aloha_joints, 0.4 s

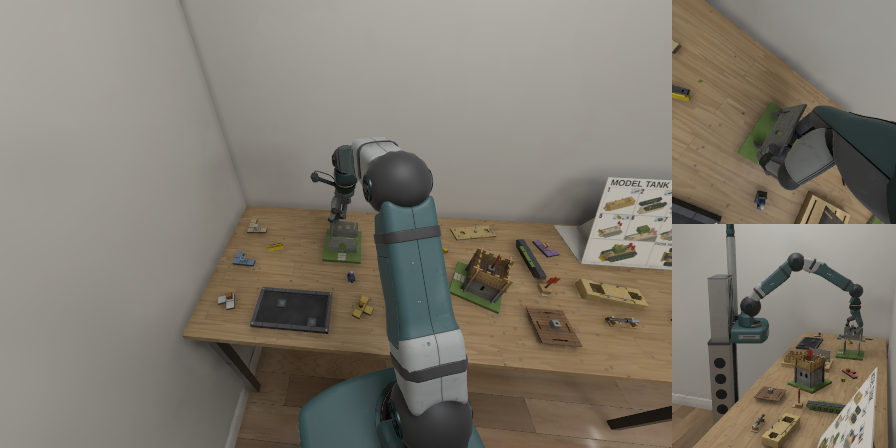R joints 2 40 81 59 26, 609 6 935, -52 28 -81, 71 -38 -59, 0, tips 35 37 106, 20 38 106, 6 43 74. Torso joints 598. Base. Camera 19 154 1552, 68 -17 -71, -24 -97 0
[0.041, 0.693, 1.413, 1.023, 0.449, 0.00, 0.035, 0.037, 0.106, 0.020, 0.038, 0.106, 0.006, 0.043, 0.074, 0.598, 0.000, 0.000, 0.000]

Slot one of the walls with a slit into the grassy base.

[0.038, 0.708, 1.419, 1.002, 0.452, 0.00, 0.032, 0.037, 0.106, 0.020, 0.038, 0.106, 0.006, 0.043, 0.074, 0.598, 0.000, 0.000, 0.000]
